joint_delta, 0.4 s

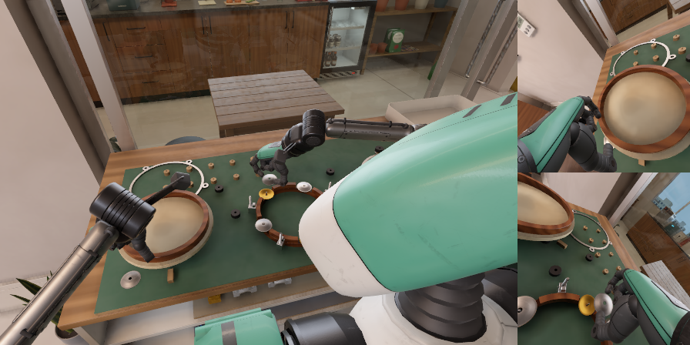R joints 118 27 -92 97 77 -60 36, 602 50 67, 0 0 -100, 77 64 0, 22, tips 17 21 107, 17 71 108, 6 45 63, -10 42 57, -22 41 52. L joints 135 102 -94 143 68 -96 70, 435 370 100, 0 -1 -100, -82 -58 0, 32, tips 16 -14 108, 16 -79 108, 6 -43 74, -10 -40 66, -21 -39 60. Torso joints 113. Base. Camera 53 202 569, 75 -17 -64, -23 -97 -1

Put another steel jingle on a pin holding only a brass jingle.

R473493489510482527494485t500509497i501491497m500500500r500500500l500500500 L500575433500405483539501t500500500i500500500m500500500r500500500l500500500 B500500500
